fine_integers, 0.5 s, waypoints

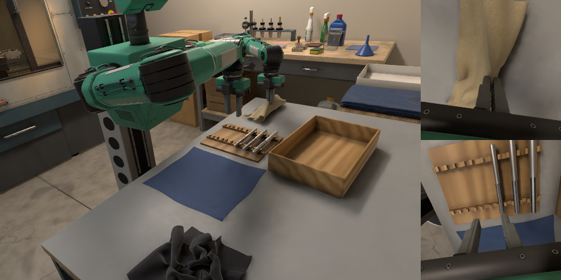R 421 15 138, 0 0 -100, 99 -15 0, 34. L 446 357 58, 1 0 -100, 99 -11 1, 3. Base. Camera 799 -794 514, -45 76 -48, 87 48 -6
42050,1515,13816,23747,20479,-1,3362,44575,35678,5831,23326,20934,101,342,0,0,0

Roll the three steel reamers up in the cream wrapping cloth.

42042,1507,13821,23747,20479,1,3362,44710,35641,6378,23324,20940,114,0,0,0,0
